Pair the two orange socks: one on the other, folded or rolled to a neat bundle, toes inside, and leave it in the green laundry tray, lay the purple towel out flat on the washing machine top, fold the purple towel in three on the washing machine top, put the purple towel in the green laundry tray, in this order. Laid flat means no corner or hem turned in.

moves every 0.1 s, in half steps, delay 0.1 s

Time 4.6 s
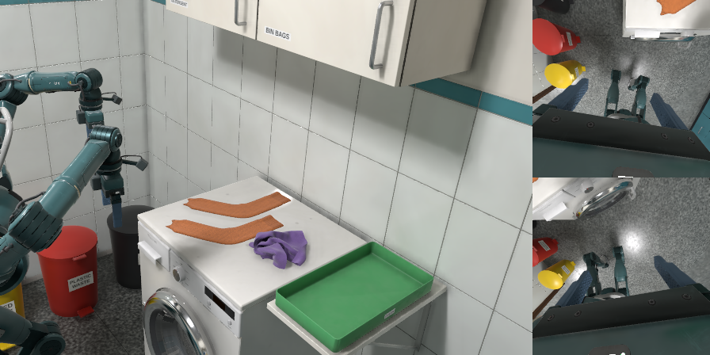C526 R407685555499600500546500411110e388650486 L372675639500600500547500412110e304639662

hold
R500496500 L500496500
R500486500e500486500 L500486500e500486500
R500470500e500470500 L500470500e500470500
R500458500e500458500 L500458500e500458500
R500450500e499454502 L500450500e501456498
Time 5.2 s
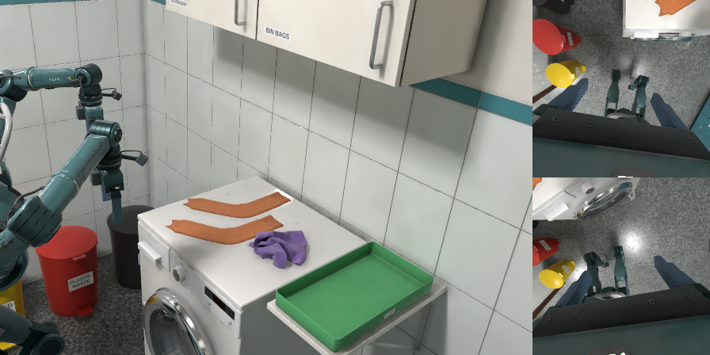C526 R408680555499600500546500411110e388647486 L372671639500600500547500412110e304636662

R500448500e499454502 L500450500e501456498
R500452500e499456502 L500452500e501456498
R500456500e500458500 L500456500e500458500
R500458500e500458500 L500458500e500458500
R500460500e500460500 L500460500e500458500
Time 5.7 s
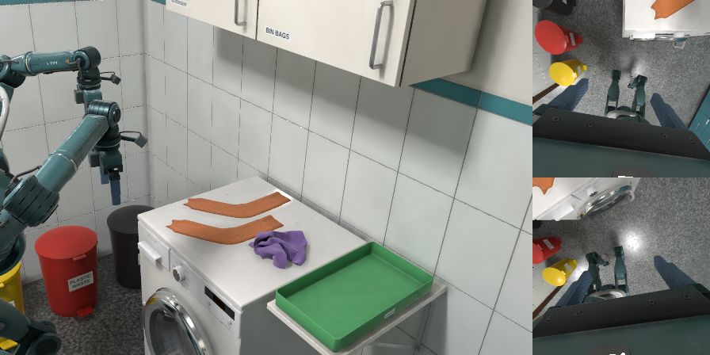C526 R408667555499600500546500411110e388635486 L372658639500600500547500412110e304625661

R500462500e501460498 L500460500e500458500
R500460500e500458500 L500458500e500458500
R500460500e500458500 L500460500e499458502
R500460500e500458500 L500460500e499458502
R500464500e501460498 L500466500e499458502
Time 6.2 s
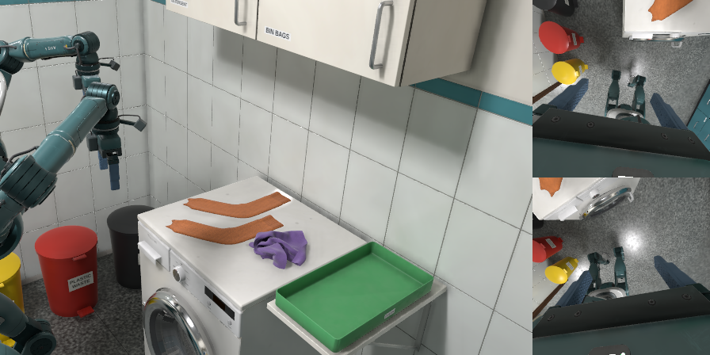C526 R408656555499600500546500411110e388622486 L372646639500600500547500412110e304611662

R500476500e502468497 L500476500e498466503
hold
hold
hold
hold
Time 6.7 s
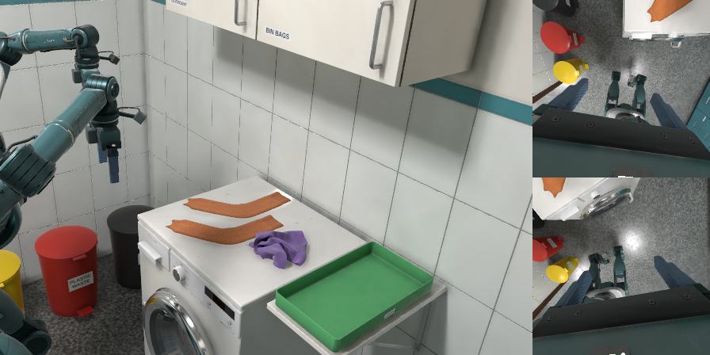C526 R408653555499600500546500411110e388618485 L372643639500600500547500412110e304607662

hold
B501499502
R500498500 B502495508
B505491516
B507486524
B510481532
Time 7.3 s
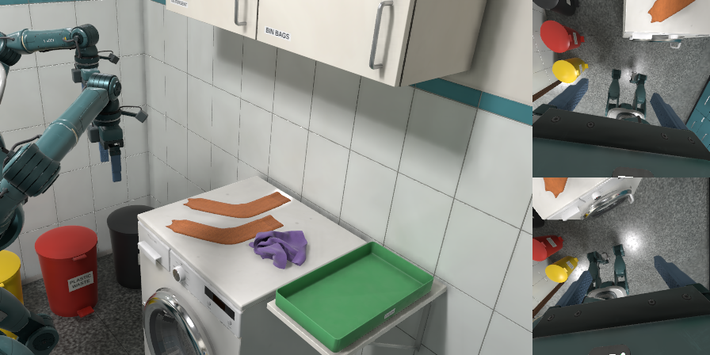C526 R410652557500600500549500413110e395618487 L372643640500600500549500413110e303607660

B512477539
B514474545
B516471550
B517468555
B519465559
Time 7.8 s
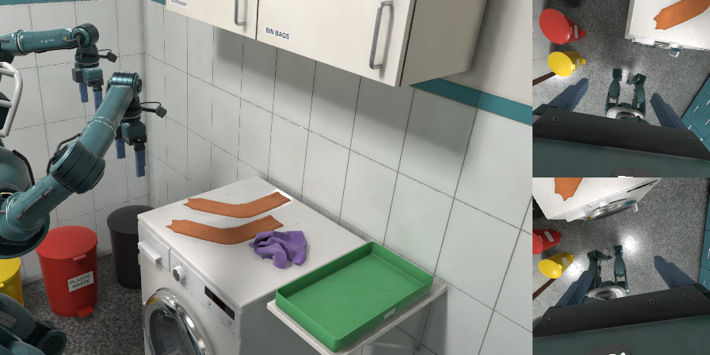C526 R421652565500600500561500421110e414618493 L372643642500600500561500421110e301607652

B520464563
B521463564
B521463565
B521463564
B520464563
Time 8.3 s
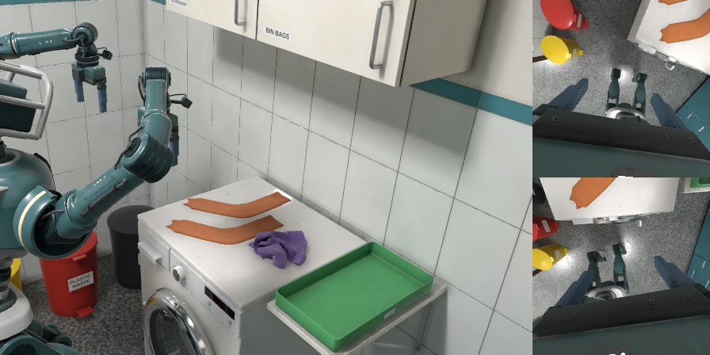C526 R436652581500600499577500436110e446618509 L371643644500600500578500437110e299607638

B519465561
B518467558
B517469554
B515472548
B513475542
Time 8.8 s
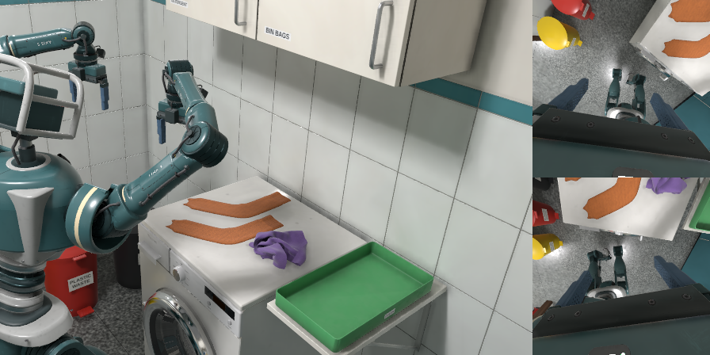C526 R447652599500600499589500455110e472618531 L370643647500600500589500455110e301607625

B511479535
B509483529
B506488521
B503493513
hold
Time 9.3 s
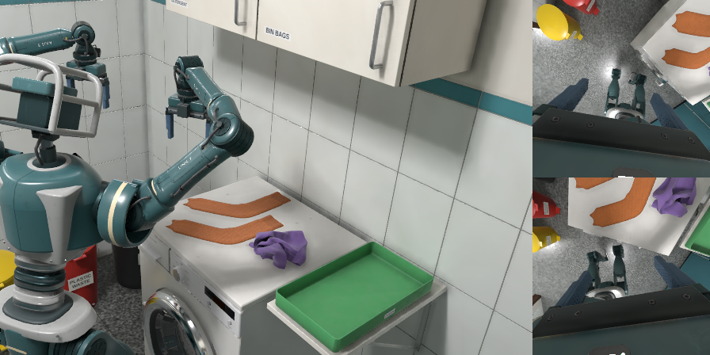C526 R452653610500600499594500467110e486618547 L369643648500600500594500467110e303607617

hold
hold
hold
hold
E490507
E466523
